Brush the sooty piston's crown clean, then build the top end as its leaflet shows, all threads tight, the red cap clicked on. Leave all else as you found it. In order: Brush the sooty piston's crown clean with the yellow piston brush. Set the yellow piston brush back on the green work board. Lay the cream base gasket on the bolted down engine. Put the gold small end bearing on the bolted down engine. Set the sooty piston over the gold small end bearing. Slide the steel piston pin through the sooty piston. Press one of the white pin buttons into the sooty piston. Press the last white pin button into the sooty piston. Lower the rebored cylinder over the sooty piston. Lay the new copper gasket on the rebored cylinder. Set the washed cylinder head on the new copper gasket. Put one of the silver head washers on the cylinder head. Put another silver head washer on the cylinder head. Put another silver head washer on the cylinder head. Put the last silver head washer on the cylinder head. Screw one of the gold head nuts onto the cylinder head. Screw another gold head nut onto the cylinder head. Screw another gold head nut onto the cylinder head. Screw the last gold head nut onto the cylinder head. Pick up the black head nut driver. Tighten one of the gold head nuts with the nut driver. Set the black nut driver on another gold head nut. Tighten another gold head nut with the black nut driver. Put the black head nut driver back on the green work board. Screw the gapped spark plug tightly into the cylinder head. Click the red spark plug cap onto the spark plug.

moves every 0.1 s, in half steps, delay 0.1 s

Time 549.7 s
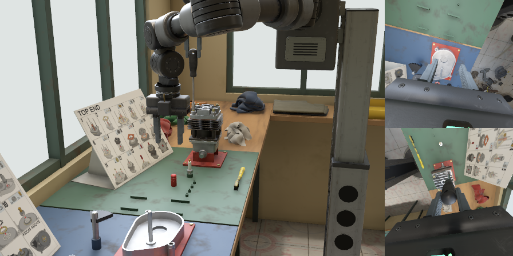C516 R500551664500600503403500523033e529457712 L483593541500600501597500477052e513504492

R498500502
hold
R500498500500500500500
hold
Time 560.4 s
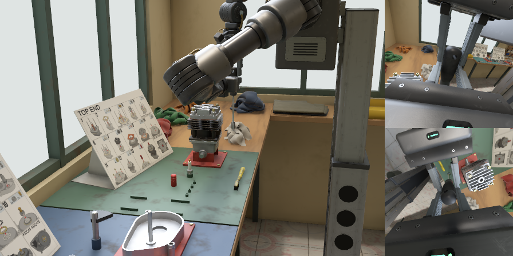C516 R536565645502600502411501546033e522463695 L538569648547503588588500453032e497547526

hold
hold
hold
hold
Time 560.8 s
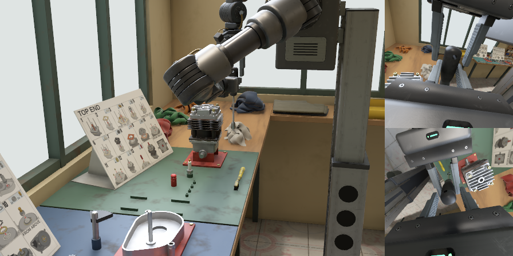C516 R536565645502600502411501546053e522464695 L538569648547503588588500453032e497547526

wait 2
R500494500 L498504502496498500500
R500484500 L492512501490498497500
R500468500 L482522502477496491500
R500458502 L472532501465492486500
R496458514 L460544501448488480500
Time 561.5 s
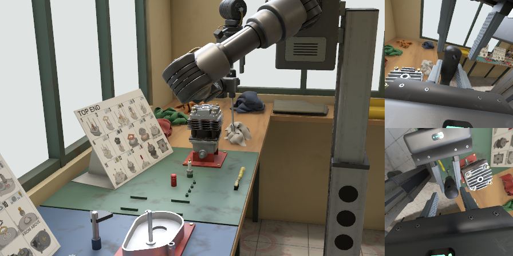C516 R536561645502600502411501546053e524461696 L536572648546510588589493455032e497546526

R490468533 L450554500436484476500
R483492558 L443560501429480474500
R477518580498500500500 L439562501427476473500e456438545
R473534592 L437562501427470473500e455438557
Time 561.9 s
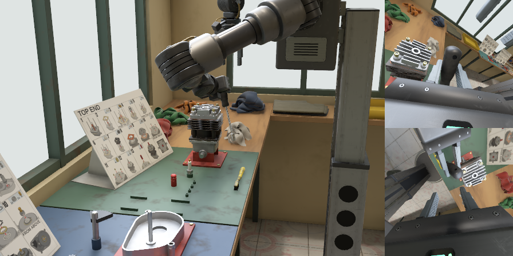C516 R533557654502600502411501546053e527459707 L525583648540542582589460478032e490536531

R473538593e510528588 L434562498426464477500
R473536593500500502500e514528586 L436564495426458479500
R475534592 L436564493427454483500
R475536592 L439570491431450486500
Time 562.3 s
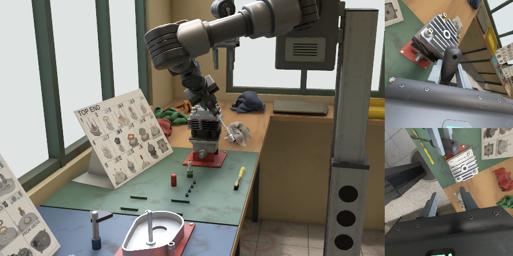C516 R528564671502600501411501546053e529464724 L513595647530571564581446522032e482526545

R473538595 L436578493435446490500
R473536595 L434588492438442497500
R473536595500500502500 L432594492439438501500
R473536592 L435598490441438505500
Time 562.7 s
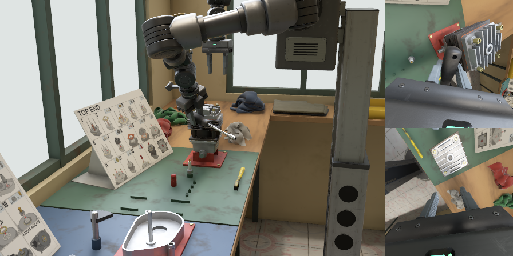C516 R523570687502600501411501546053e532470737 L502609646516589542565459563032e480523558

R473536592e540532571 L439602489443436507500
R473536592e541528565 L445606490447442508500
R473536592e541528561 L453608490455448507500
R473536593500500502500e542532557 L466610494467464504500
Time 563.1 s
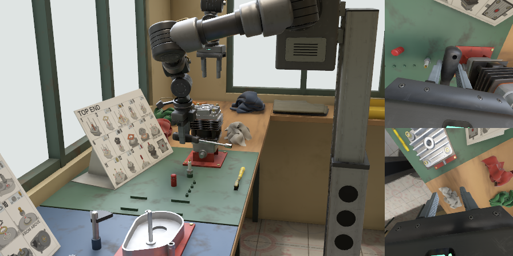C516 R518578707501600500411501546053e541479753 L489631644501600508531492595032e483531586

R473536592e539530549 L484604496484482502500
R474532586 L498590498494494501500
R479530576 L502572496
R480524564 L504550498
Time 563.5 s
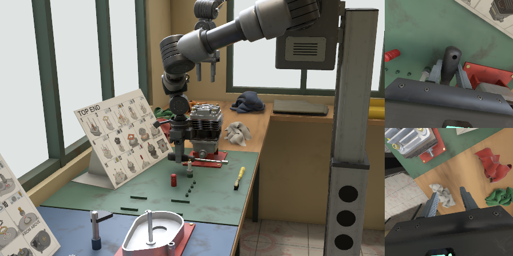C516 R513585723500600500411500546053e548484762 L487648644500600500523500597032e490542595

R484520552 L502534498
R488514537 L502522500
R493510523 L502514500
R497504512e507512509 L500508500
